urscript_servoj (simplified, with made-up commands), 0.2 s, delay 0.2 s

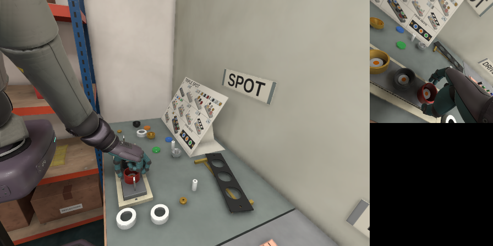R joints 53 46 50 147 29 -43 -52, 367 -2 61, 0 0 -100, 100 -2 0, 59, tips 15 10 124, 24 84 125, 7 84 125, -10 40 65, -22 39 59. Torso joints 703. Base. Camera 320 -479 472, 40 81 -43, 91 -40 7
servoj([0.9300, 0.8007, 0.8674, 2.5650, 0.5031, -0.7479, -0.9162])
rq_move(98)
set_thumb([0.015, 0.010, 0.124])
set_index([0.024, 0.084, 0.125])
set_middle([0.007, 0.084, 0.125])
set_ring([-0.010, 0.040, 0.065])
set_little([-0.022, 0.039, 0.059])
set_torso([0.703])
set_base([0.000, 0.000, 0.0000])

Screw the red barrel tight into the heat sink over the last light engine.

servoj([1.0764, 0.7933, 0.8442, 2.5205, 0.2102, -0.4539, -1.0713])
rq_move(133)
set_thumb([0.015, 0.016, 0.124])
set_index([0.024, 0.076, 0.125])
set_middle([0.007, 0.076, 0.126])
set_little([-0.022, 0.039, 0.060])
set_base([0.000, 0.000, 0.0001])
